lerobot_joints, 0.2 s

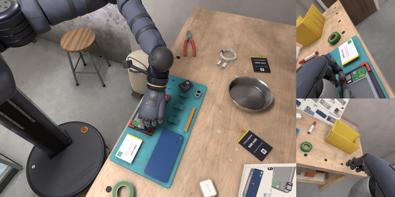R joints 124 17 -84 123 90 -96 105, 373 14 280, 0 0 -100, 100 0 0, 96, tips 15 -12 123, 21 106 124, 4 106 125, -13 107 122, -28 104 102. L joints 88 85 -102 101 119 -52 -58, 455 389 33, 0 0 -100, -51 86 0, 12, tips 18 -29 107, 16 -69 112, 6 -44 74, -10 -41 66, -21 -39 60. Torso joints 689. Base. Camera 700 217 616, -45 33 -83, 66 75 -6
{"right_j1.pos": 123.7, "right_j2.pos": 17.5, "right_j3.pos": -84.4, "right_j4.pos": 122.8, "right_j5.pos": 89.9, "right_j6.pos": -95.5, "right_j7.pos": 105.2, "right_grip.pos": 100, "right_thumb_x.pos": 14.9, "right_thumb_y.pos": -12.0, "right_thumb_z.pos": 123.1, "right_index_x.pos": 21.1, "right_index_y.pos": 105.6, "right_index_z.pos": 124.2, "right_middle_x.pos": 3.9, "right_middle_y.pos": 106.3, "right_middle_z.pos": 125.3, "right_ring_x.pos": -12.6, "right_ring_y.pos": 106.7, "right_ring_z.pos": 121.6, "right_little_x.pos": -28.2, "right_little_y.pos": 104.4, "right_little_z.pos": 102.2, "left_j1.pos": 87.9, "left_j2.pos": 84.8, "left_j3.pos": -101.9, "left_j4.pos": 100.8, "left_j5.pos": 118.6, "left_j6.pos": -51.8, "left_j7.pos": -57.7, "left_grip.pos": 13, "left_thumb_x.pos": 17.7, "left_thumb_y.pos": -29.1, "left_thumb_z.pos": 106.7, "left_index_x.pos": 16.3, "left_index_y.pos": -69.4, "left_index_z.pos": 111.9, "left_middle_x.pos": 6.5, "left_middle_y.pos": -43.5, "left_middle_z.pos": 73.7, "left_ring_x.pos": -10.3, "left_ring_y.pos": -40.7, "left_ring_z.pos": 65.5, "left_little_x.pos": -21.2, "left_little_y.pos": -39.4, "left_little_z.pos": 59.6, "t1.pos": 688.7, "forward.pos": 0.0, "left.pos": 0.0, "turn_left.pos": 0.0}

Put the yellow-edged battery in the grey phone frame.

{"right_j1.pos": 123.7, "right_j2.pos": 17.4, "right_j3.pos": -84.5, "right_j4.pos": 122.8, "right_j5.pos": 89.8, "right_j6.pos": -95.5, "right_j7.pos": 105.2, "right_grip.pos": 100, "right_thumb_x.pos": 14.9, "right_thumb_y.pos": -12.0, "right_thumb_z.pos": 123.1, "right_index_x.pos": 21.1, "right_index_y.pos": 105.6, "right_index_z.pos": 124.3, "right_middle_x.pos": 3.9, "right_middle_y.pos": 106.3, "right_middle_z.pos": 125.3, "right_ring_x.pos": -12.6, "right_ring_y.pos": 106.7, "right_ring_z.pos": 121.6, "right_little_x.pos": -28.2, "right_little_y.pos": 104.3, "right_little_z.pos": 102.2, "left_j1.pos": 88.9, "left_j2.pos": 85.3, "left_j3.pos": -100.7, "left_j4.pos": 101.3, "left_j5.pos": 118.2, "left_j6.pos": -53.8, "left_j7.pos": -56.3, "left_grip.pos": 11, "left_thumb_x.pos": 17.8, "left_thumb_y.pos": -28.4, "left_thumb_z.pos": 106.7, "left_index_x.pos": 17.3, "left_index_y.pos": -65.4, "left_index_z.pos": 107.9, "left_middle_x.pos": 6.4, "left_middle_y.pos": -43.5, "left_middle_z.pos": 73.5, "left_ring_x.pos": -10.3, "left_ring_y.pos": -40.7, "left_ring_z.pos": 65.4, "left_little_x.pos": -20.9, "left_little_y.pos": -39.4, "left_little_z.pos": 59.8, "t1.pos": 688.9, "forward.pos": 0.2, "left.pos": 0.0, "turn_left.pos": 0.0}
